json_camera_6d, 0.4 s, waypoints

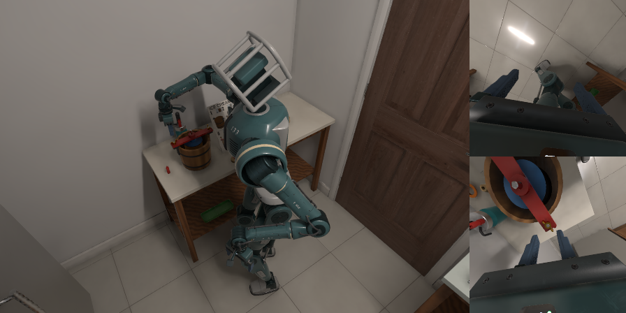R -337 -136 1504, 5 73 68, 23 65 -72, 36. L 22 461 1252, 2 72 69, -77 -43 47, 110. Base. Camera 1939, -6 -73 -68
{"right": {"position": [-0.337, -0.136, 1.504], "rotation": [0.971, -0.194, 0.137, 0.232, 0.651, -0.723], "gripper": 0.036}, "left": {"position": [0.022, 0.461, 1.252], "rotation": [-0.638, 0.544, -0.545, -0.770, -0.428, 0.473], "gripper": 0.110}, "base": [0.000, 0.000, 0.000]}

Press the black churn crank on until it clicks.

{"right": {"position": [-0.337, -0.136, 1.505], "rotation": [0.971, -0.194, 0.137, 0.232, 0.651, -0.723], "gripper": 0.036}, "left": {"position": [0.022, 0.461, 1.252], "rotation": [-0.637, 0.545, -0.545, -0.770, -0.428, 0.473], "gripper": 0.110}, "base": [-0.043, 0.006, -0.078]}
